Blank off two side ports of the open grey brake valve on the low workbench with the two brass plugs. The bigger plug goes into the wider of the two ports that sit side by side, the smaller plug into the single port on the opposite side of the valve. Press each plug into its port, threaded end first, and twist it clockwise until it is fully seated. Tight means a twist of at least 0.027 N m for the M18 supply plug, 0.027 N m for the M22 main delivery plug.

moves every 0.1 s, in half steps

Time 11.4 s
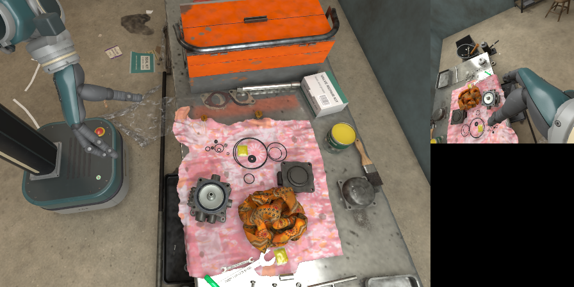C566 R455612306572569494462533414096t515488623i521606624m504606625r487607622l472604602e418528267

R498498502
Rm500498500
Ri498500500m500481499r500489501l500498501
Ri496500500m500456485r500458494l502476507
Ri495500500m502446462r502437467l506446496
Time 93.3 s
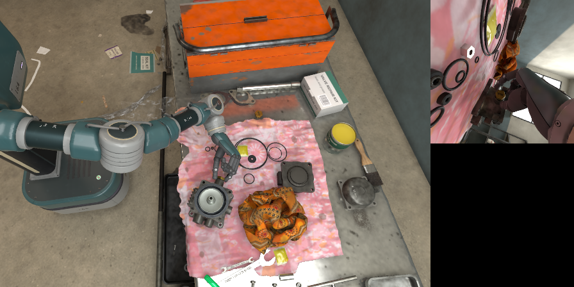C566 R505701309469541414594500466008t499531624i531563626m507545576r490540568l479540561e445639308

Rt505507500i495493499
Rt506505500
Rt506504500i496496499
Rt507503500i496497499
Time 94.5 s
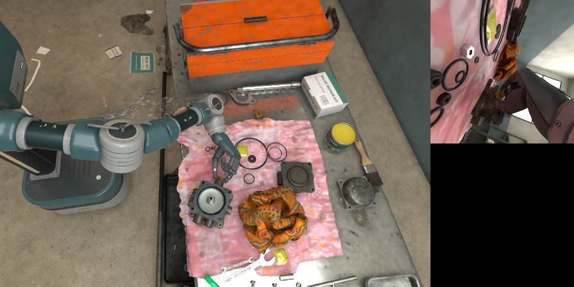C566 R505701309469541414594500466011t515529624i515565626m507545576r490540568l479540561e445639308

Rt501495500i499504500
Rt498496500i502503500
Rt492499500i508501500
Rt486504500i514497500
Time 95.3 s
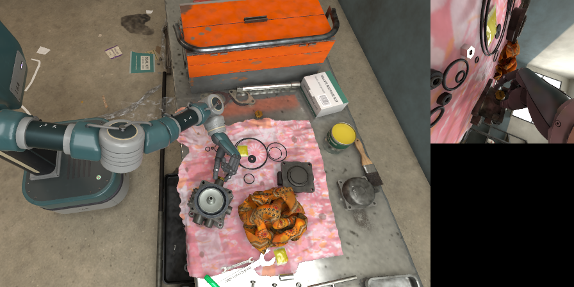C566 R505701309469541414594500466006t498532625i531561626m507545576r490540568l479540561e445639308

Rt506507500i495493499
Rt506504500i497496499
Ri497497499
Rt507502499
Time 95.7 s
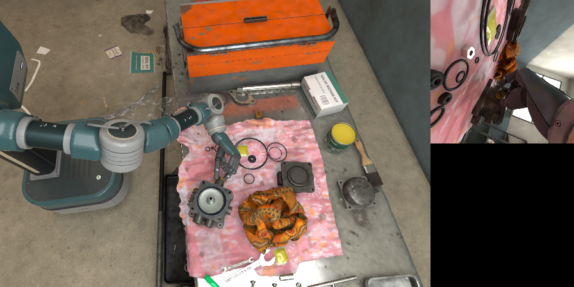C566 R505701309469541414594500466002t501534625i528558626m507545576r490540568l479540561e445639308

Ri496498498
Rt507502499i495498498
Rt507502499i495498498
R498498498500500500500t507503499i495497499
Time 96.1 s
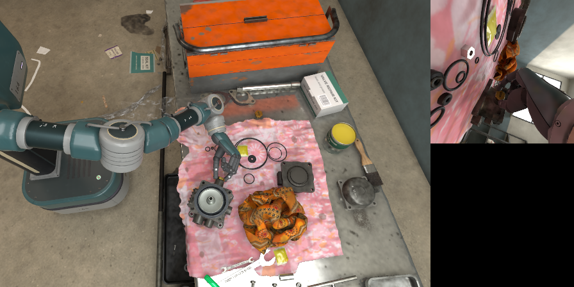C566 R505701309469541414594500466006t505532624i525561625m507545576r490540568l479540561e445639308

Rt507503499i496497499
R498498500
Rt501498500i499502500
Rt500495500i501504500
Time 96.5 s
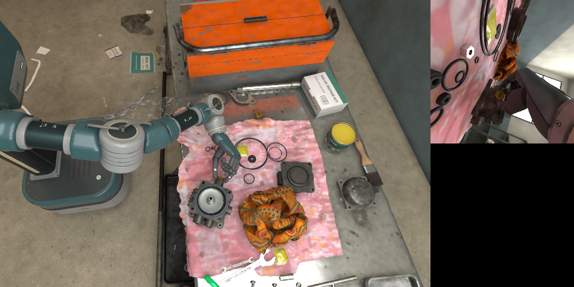C566 R505701309469541414594500466010t509530624i520564626m507545576r490540568l479540561e445639308

Rt499495500i502504500
Rt496498500i505501500
R498498500t492503500i508497500
Rt490506500i509494500
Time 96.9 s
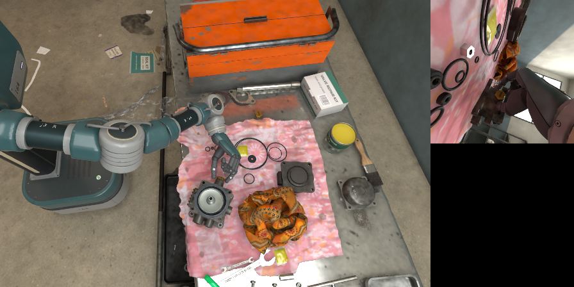C566 R505701309469541414594500466015t505526624i526567626m507545576r490540568l479540561e445639308

R498498500t493507500i506494500
Rt498506500i501494499
Rt503507500i497494499
Rt506507500i495493499
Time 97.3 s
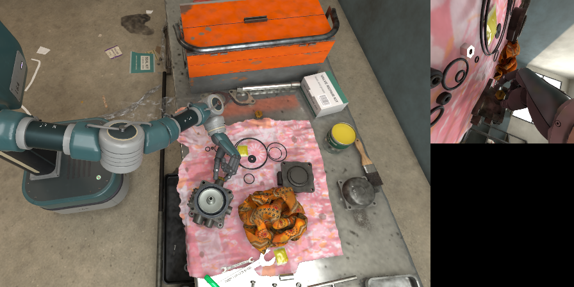C566 R505701309469541414594500466004t499533624i531559625m507545576r490540568l479540561e445639308

Rt507505500i496495499
hold
hold
Ri498498499
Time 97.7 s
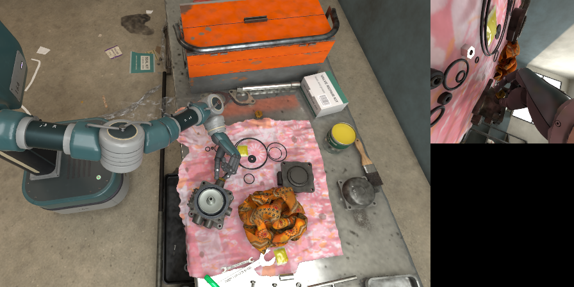C566 R505701309469541414594500466000t504536625i527556625m507545576r490540568l479540561e445639308

R498500500t502502500
Ri498500500
Rt503501499
hold
R498498498
Rt500502500
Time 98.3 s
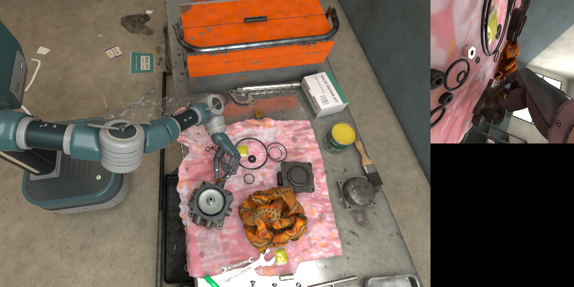C566 R505701309469541414594500466000t506535624i526556625m507545576r490540568l479540561e445639308

Rt497499500i501502500
Rt495496500i504506501
Rt495494500i504507501
Rt499493500i500508501
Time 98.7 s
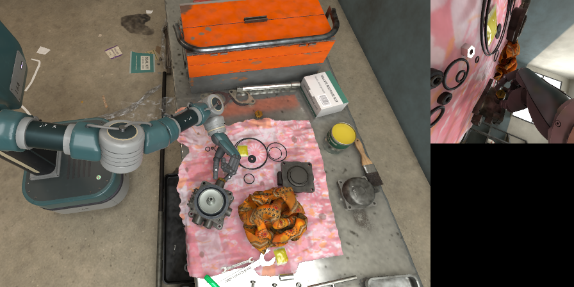C566 R505701309469541414594500466008t501531624i529562626m507545576r490540568l479540561e445639308

Rt506493500i494507500
Rt511494500i489506500
Rt512496500i489503500
R498498502t499501500i500499500
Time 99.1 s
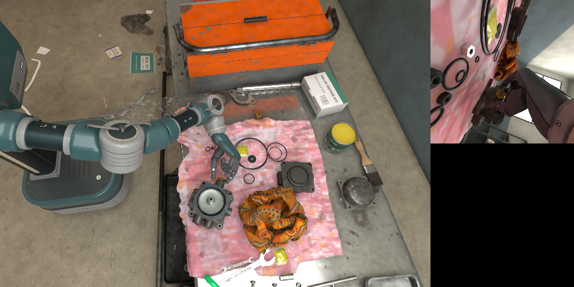C566 R505701309469541414594500466018t513524624i517570626m507545576r490540568l479540561e445639308

Rt503500500i499500500m500499498r500500499l500500499
Ri497500499r500500498l500499499
Rt505499500i495500499
Rt502499500i497500499
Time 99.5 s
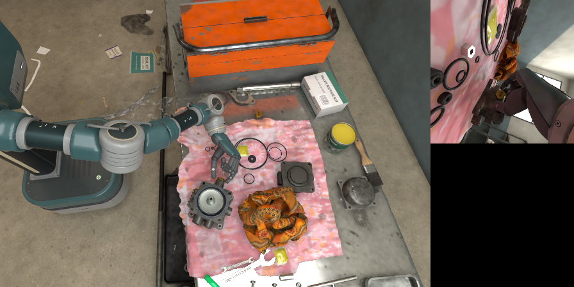C566 R505701309469541414594500466017t514525624i516570625m507544574r490540566l479539560e445639308

R500498500502500506500i498500500
R502498498507502520500
R506498498511504532500i499499500
R506498498514502535500i500499500
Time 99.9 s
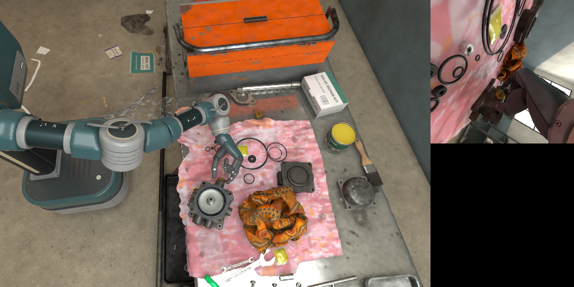C566 R506701309461540417592518465018t515524624i514570625m507544574r490540566l479539560e445638309

R506498498514502535500i501499500
R506498496514504535500
R502500498511502530500
R500500498507500516500
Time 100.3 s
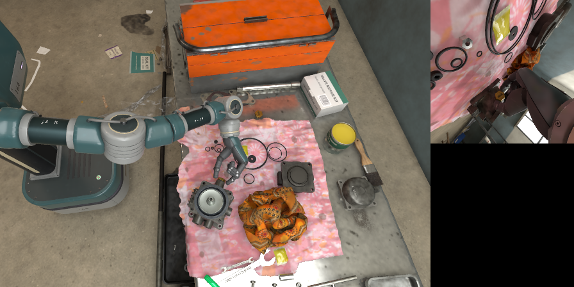C566 R506701308451537421585540466018t515524624i515570625m507544574r490540566l479539560e445639314

R498498498
hold
hold
hold
Rt500505500i500495500
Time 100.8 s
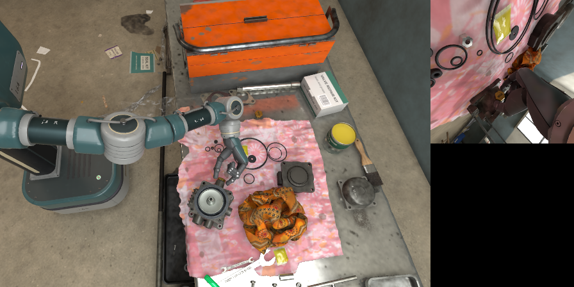C566 R506701308450537421584542467017t515524624i515569625m507544574r490540566l479539560e445639314

hold
Ri500495500
Rt500499500i500495500
Ri500495500
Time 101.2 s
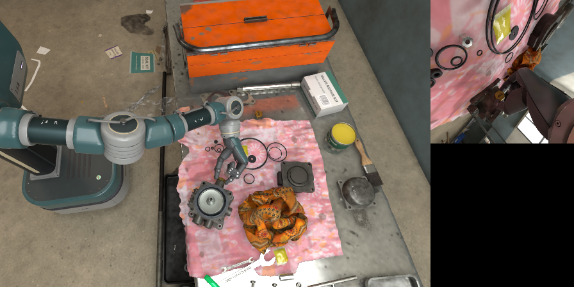C566 R506701308450537421584542467012t515526625i515564626m507544574r490540566l479539560e445639314

Rt500503499i500497499
Rt501510498i501494498m500500498r500500499l500500498
Rt501516496i502489496m500500497r500500497l501500497
Rt501516496i502487496m500500497
Ri502486496m500500497r500500497l501501497
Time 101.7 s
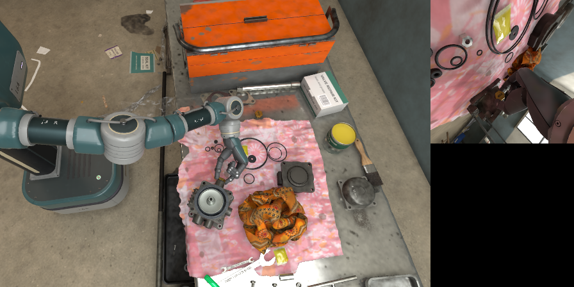C566 R506701308450537421584542466010t515529624i515563625m507544572r490540564l479539558e445639314

Rm500500497r500500497
Rm500500497l500500498
Rm500500497r500500497l500500498
R498498500498500498500
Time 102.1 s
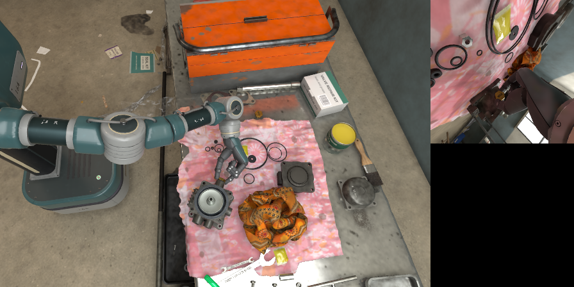C566 R506701308450537421584542466010t515529624i515562626m507544568r490540560l479540554e445639314

R498498500498500494500m500500497r500501497l500501498
R496498500496500490500
R498498500495500488500m500500497r500501498l500501498
R498498500495500488500
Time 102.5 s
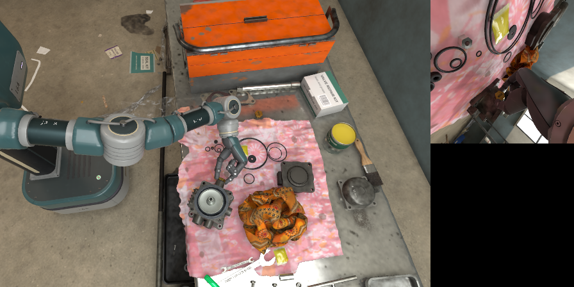C566 R506701308453538420587536466010t514529624i515562626m507544565r490541557l478541552e445639312

R498498500495500488500
R498496500496500490500t503515496m500501499r499501499l500501499e502498502
R496498500498500492500
R498498502498500494500
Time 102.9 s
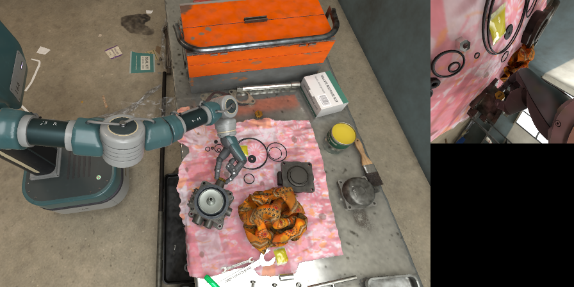C566 R506701308456539419589529465010t514529624i515562626m507545563r490542556l478542551e445638311

R498498500
R498498500498500498500
R498498500498500496500
R498498502498500496500
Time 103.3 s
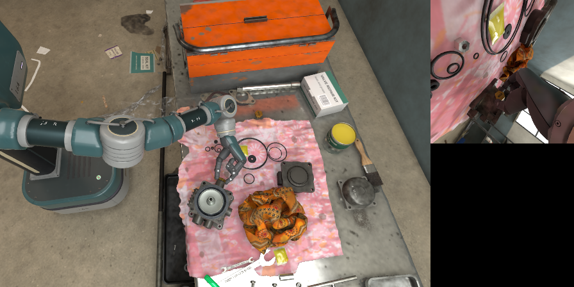C566 R506701308456539419590526464010t514529624i515562626m507545563r490542556l478542551e445638311

R496498502498500496500
R496498502498500496500
R498498500500500500500
hold
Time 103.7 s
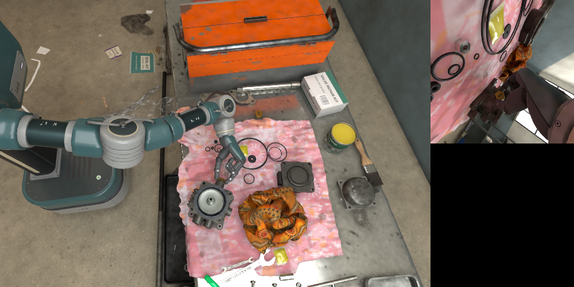C566 R506701308457539419590525464010t514529624i515563626m507545563r490542556l478542551e445638311

hold
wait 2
R498498502498500496500
R498498502496500490500
R498498502495500488500t504514496i502486495r500501500
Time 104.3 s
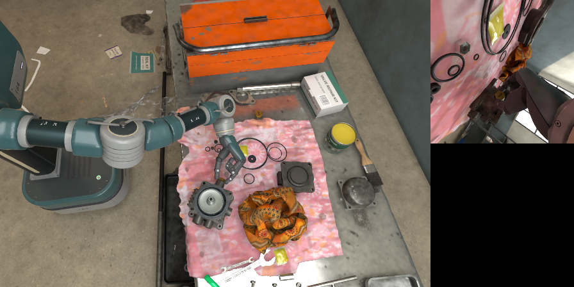C566 R506701308458539418591522464010t514529624i515563626m507545563r490542556l478542551e445639311

R498498500495500488500
R496498500495500488500
R496498502495500488500
hold
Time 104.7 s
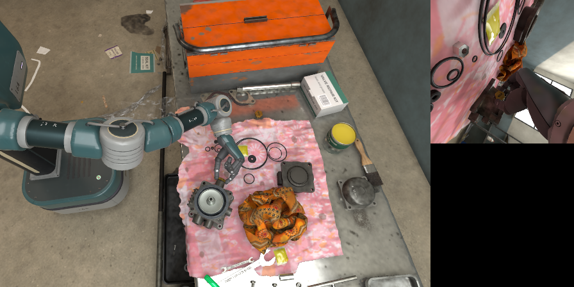C566 R506701308461540417592513463010t515529624i515562625m507545563r490543556l478542551e445639310

hold
hold
R498498500498500494500
R498498500498500490500
